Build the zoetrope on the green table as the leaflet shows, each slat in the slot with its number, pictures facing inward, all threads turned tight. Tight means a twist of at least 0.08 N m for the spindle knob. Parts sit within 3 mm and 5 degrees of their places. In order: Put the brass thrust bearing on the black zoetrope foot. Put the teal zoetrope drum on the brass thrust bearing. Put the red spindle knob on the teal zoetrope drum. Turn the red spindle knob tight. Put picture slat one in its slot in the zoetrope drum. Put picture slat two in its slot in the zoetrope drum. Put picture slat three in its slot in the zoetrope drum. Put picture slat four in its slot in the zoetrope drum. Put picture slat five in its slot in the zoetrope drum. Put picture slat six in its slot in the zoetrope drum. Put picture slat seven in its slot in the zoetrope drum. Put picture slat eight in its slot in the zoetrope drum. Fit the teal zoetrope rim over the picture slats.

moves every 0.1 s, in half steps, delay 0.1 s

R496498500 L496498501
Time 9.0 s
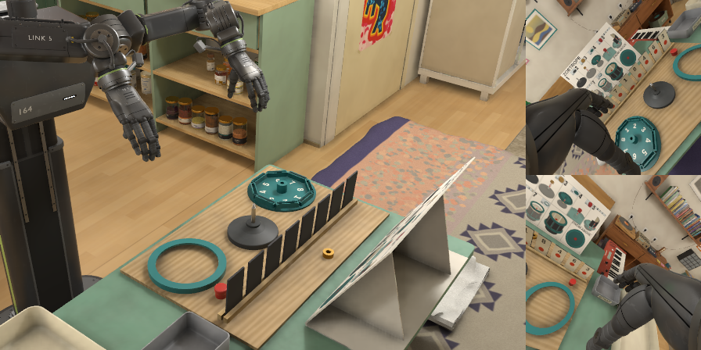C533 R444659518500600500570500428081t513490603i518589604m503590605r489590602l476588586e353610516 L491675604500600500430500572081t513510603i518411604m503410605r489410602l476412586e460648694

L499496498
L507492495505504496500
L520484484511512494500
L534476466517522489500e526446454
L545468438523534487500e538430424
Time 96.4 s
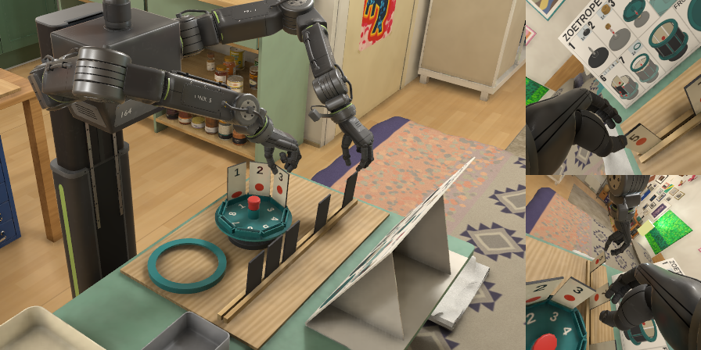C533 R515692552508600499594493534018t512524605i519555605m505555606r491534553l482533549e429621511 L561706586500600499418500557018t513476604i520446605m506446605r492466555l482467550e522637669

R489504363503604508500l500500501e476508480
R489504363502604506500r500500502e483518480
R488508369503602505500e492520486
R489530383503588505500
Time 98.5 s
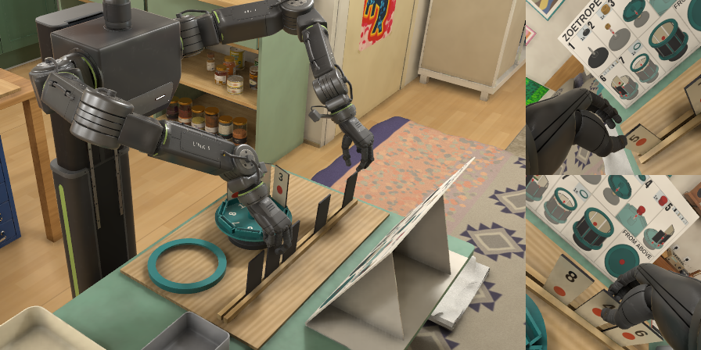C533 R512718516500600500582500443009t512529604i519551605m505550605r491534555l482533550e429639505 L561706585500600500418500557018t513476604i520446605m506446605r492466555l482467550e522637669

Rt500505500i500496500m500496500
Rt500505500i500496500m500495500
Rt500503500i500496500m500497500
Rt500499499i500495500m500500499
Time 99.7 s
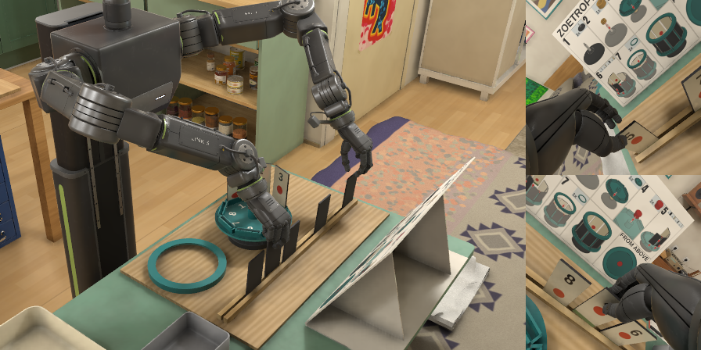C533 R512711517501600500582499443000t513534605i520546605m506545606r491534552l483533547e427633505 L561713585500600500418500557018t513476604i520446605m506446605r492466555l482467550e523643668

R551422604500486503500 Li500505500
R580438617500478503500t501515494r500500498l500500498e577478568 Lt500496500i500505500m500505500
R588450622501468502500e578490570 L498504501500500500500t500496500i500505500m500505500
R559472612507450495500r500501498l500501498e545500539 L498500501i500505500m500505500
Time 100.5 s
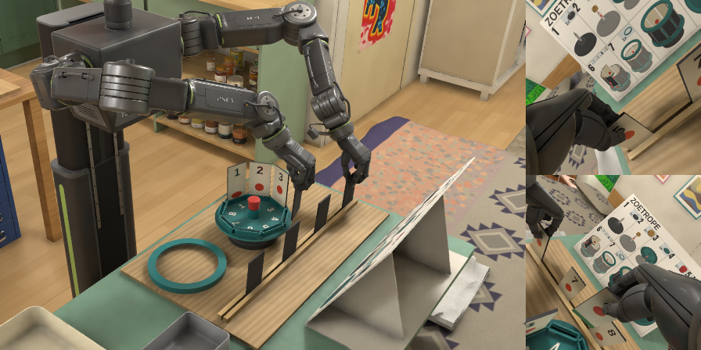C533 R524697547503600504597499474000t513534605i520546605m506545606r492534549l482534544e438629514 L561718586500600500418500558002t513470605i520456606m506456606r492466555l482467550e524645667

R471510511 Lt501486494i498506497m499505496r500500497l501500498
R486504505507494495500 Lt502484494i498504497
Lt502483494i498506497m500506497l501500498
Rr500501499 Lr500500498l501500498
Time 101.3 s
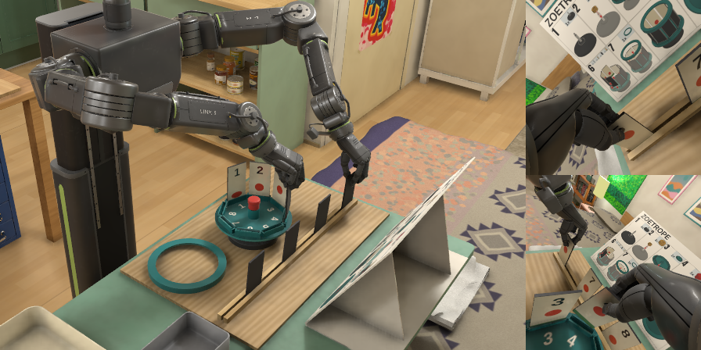C533 R519699550508599513599493487000t513534605i520546605m506545605r492536547l482535543e432633508 L561718586500600500418500557000t513468604i521456606m506456605r492467550l483467546e524645667

R486506500498490497500
R488510501499492498500 L497498500
R493512500 Lr500499499l500499499
R495510496
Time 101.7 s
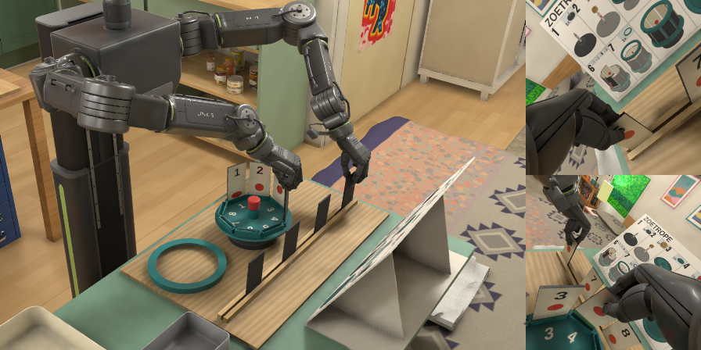C533 R518700550509599512599492492000t513534605i520546605m506545605r492536547l482535543e431634507 L561718586500600500418500557000t513468604i521456606m506456605r492467549l482467545e524645667

R495508493
R497506495497500500500
R497506500493500500500 Lt502485494r500499499l500499499
R497506507488500501500
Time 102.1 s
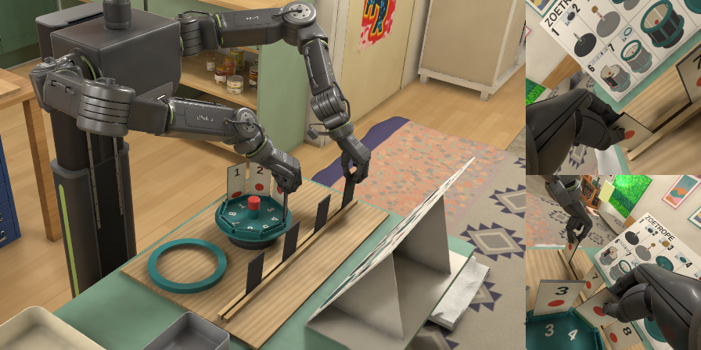C533 R518702549509599512599492492000t513534605i520546605m506545605r492536547l482535543e430635507 L561718586500600500418500557000t513468604i521456606m506456605r492466548l482466544e524645667

R496506512484500502500
R499506516484500502500
R499506516484500502500e527490525 Lr500499499
R501506512487500502500
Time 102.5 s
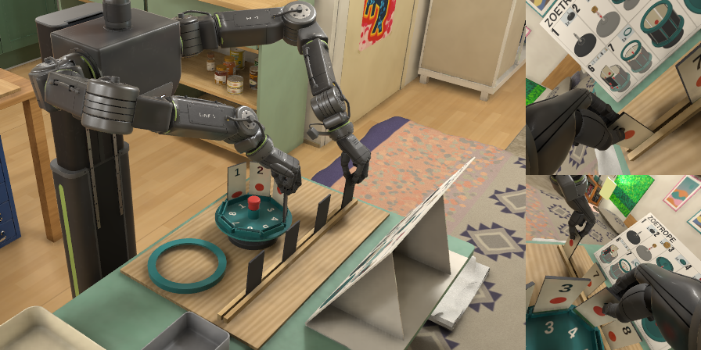C533 R518703550508600505599492493000t513534605i520546605m506545605r492536547l482535543e433634509 L561718586500600500418500557000t513468604i521456606m506456605r492465547l482465543e524645667

R500506510490500502500t500515494
R499504506
hold
R498500501
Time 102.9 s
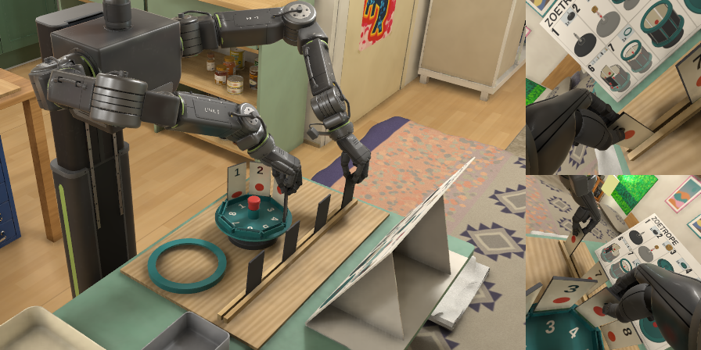C533 R518704552507600499600493493000t513534605i520546605m506545605r492536547l482535543e436633512 L561718586500600500418500557000t513468604i521456606m506456605r492464547l482465543e524645667

hold
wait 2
R499500498t500511496i499495498m499493496
Rt500504499i500498499m500498499
Rt500499500i500501500m500501500
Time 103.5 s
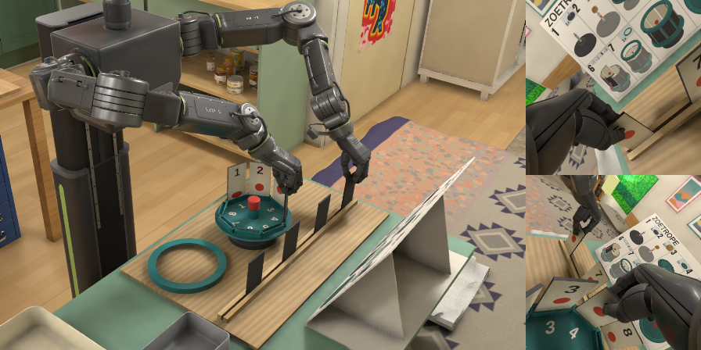C533 R519705552507600498600493493000t512533605i520546605m505545605r492536547l482535543e436633512 L561718586500600500418500557000t513468604i521456606m506456605r492464547l482465543e524645667

R497498500499502498500t500499500i500501500m500501500
R498496501t500498500i500502500m500502500 L497494500
R497480502t500498500i500503500m500502500 L493476500
R494462499500500500500t500495500i500506500m500506500r500499501l500500501 L487452499
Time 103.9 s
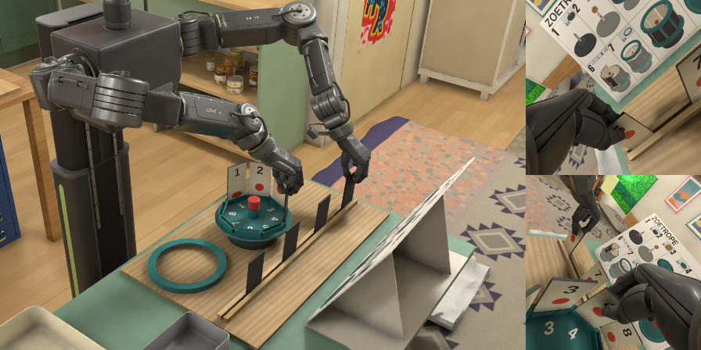C533 R519704552507600498599493492004t513531605i520548605m505547606r492536547l482535543e436633512 L561717586500600500418500557000t513468604i521456606m506456605r492464547l482465543e524645667

R489434488t500493500i500507500m500508500r500498503 L460426492
R478416469501502502500i500505500r500498505l501498504 L430410476
R460428436501508502500l500499503e438458470 L407420438e500458461
R439456403502512503500l501499505e418472457 L403438400500502500500e505462416
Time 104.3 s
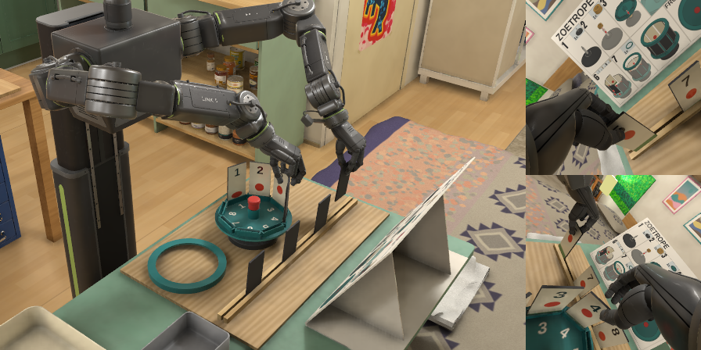C533 R517693548507600498599493491018t512524605i520555605m506555606r492534551l482533546e431627510 L553706583500600500418500557000t513468604i521456606m506456605r492464547l482465543e523640668

R427486378502516503500r500500502e406490446 L404458367500504500500i497509496e503468378
R422500364501518504500l501499502e399504446 L406468353e500476361
R421504363502520506500r500500502l500500501e397510450 L407472350500504500500e490482353
R417504365502520506500r500500502l500500501e396514456 L405472351500504500500e479486351
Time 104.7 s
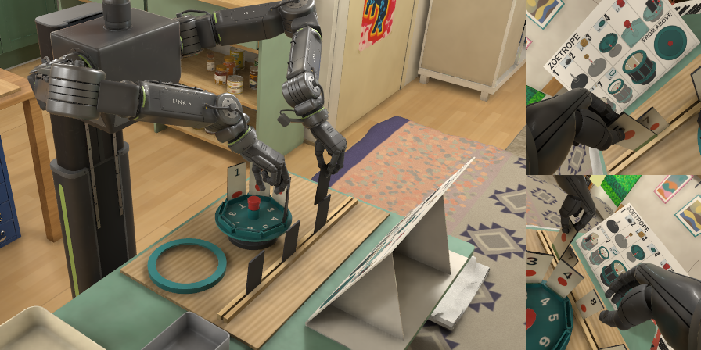C533 R505692528505600499598495482019t512524605i520555605m506555606r492534553l482533549e415626501 L539700561500600500419500559000t513468604i520457605m506456605r492464547l482465543e523635649

R417502368502518506500l500500501e396516463 L405472354499506498500e468490354
R417504368501518504500 L403474363499512498500e460494359
R421504370501518504500r500500501e403538470 L401488394501528492500
R427504378501518504500e412542476 L400502434504544485500
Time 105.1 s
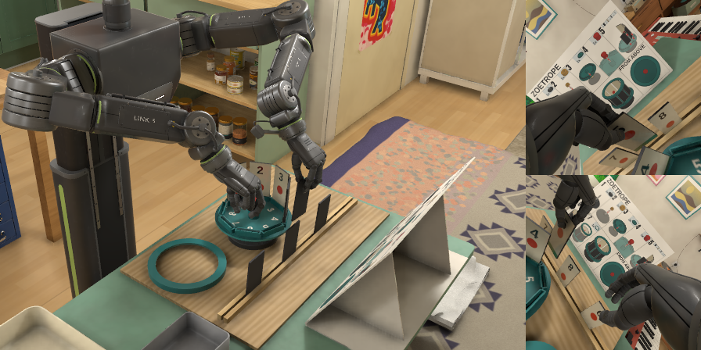C533 R493692507503600499596497473019t512524605i520555605m506555606r492534555l482533550e398629496 L524696539501600501423500563000t513468604i520457605m506456605r492464547l482465543e518633627

R442504404501514504500 L406516478506548477500
R460500436500510503500 L420520505504540475500
R479498466 L447514515503526480500
L470508513
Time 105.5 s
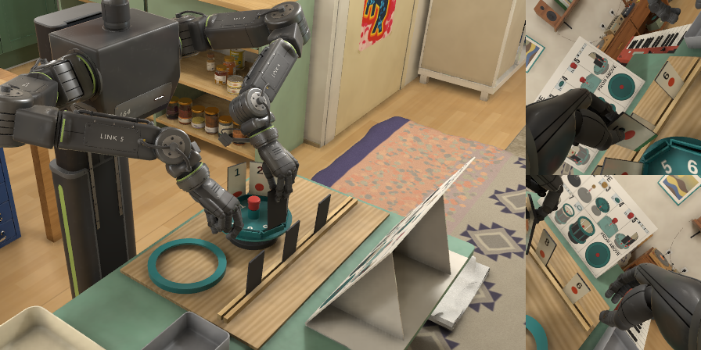C533 R485693495501600500594499467019t512524605i520555605m506555606r492534555l482533550e390633494 L512698536512599502438506578000t513468604i520457605m506456605r492464547l482465543e516632623

hold
hold
hold
hold
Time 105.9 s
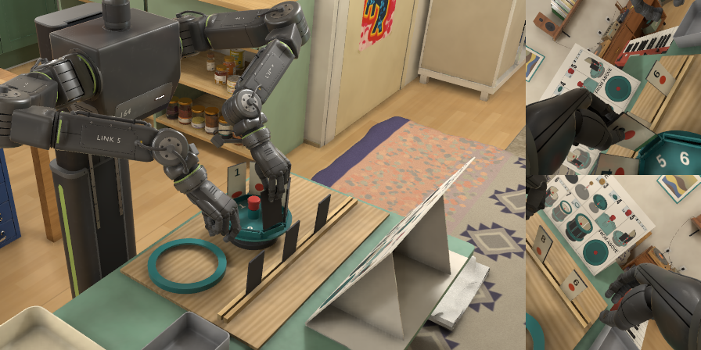C533 R484693493501600500594499466019t512524605i520555605m506555606r492534555l482533550e388634494 L510699537516599503441507581000t513468604i520457605m506456605r492464547l482465543e515632622

hold
hold
R499498506 L501498504
R500498507 L502500506
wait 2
L501498504
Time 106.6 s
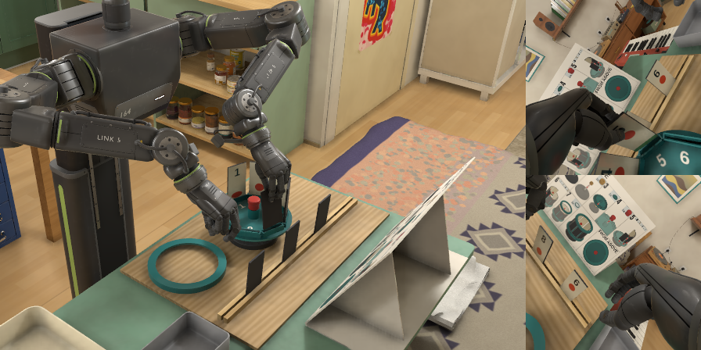C533 R485693493501600500594499466019t512524605i520555605m506555606r492534555l482533550e388634494 L510699538516599503441507581000t513468604i520457605m506456605r492464547l482465543e515632623

R501498504
hold
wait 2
L497500507501496494500
L496502508501494492500
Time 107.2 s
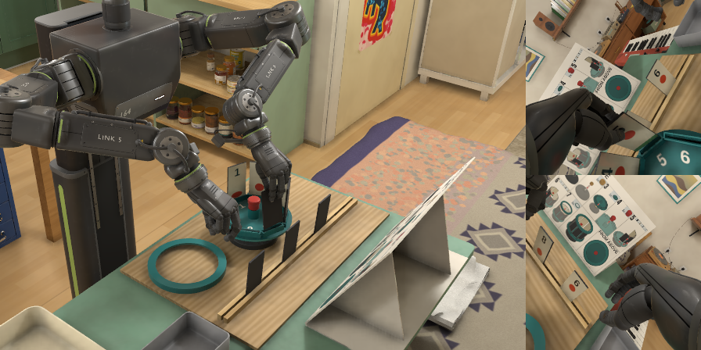C533 R485693494501600500594499466019t512524605i520555605m506555606r492534555l482533550e389634494 L510699538516599503441507580000t513468604i520457605m506456605r492464547l482465543e515632623

L496504508501494492500
L496504505
L498508504
L498510504
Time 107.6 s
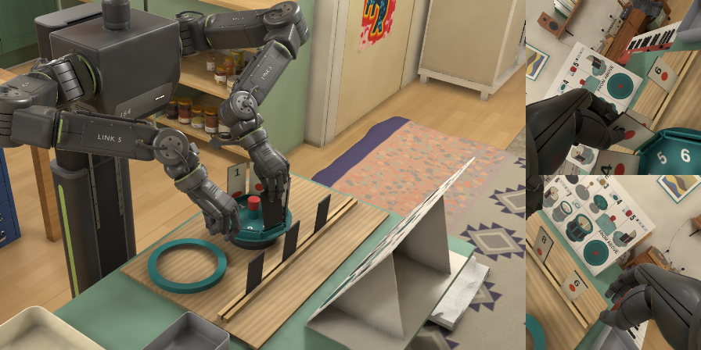C533 R485693494501600500594499466019t512524605i520555605m506555606r492534555l482533550e389634494 L510700538519598504439509579000t513468604i520457605m506456605r492464547l482465543e515632621

L496510501
L494508499
L494506499498500501500
L497506502498500504500
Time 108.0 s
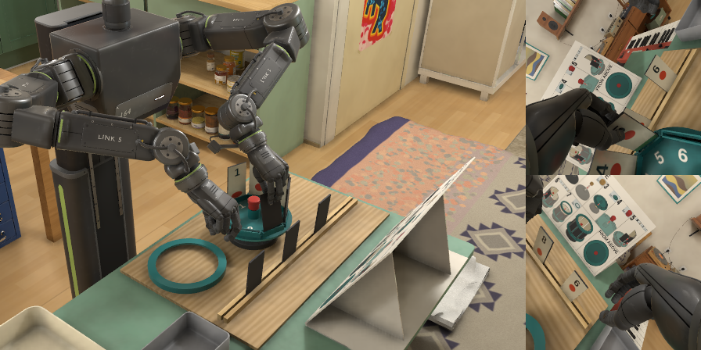C533 R485693494501600500594499466019t512524605i520555605m506555606r492534555l482533550e389634494 L509702538519598504439509579000t513468604i520457605m506456605r492464547l482465543e515633620

L503506508493500507500
L508506511491500511500
L511506512489500512500
L511506512490500514500
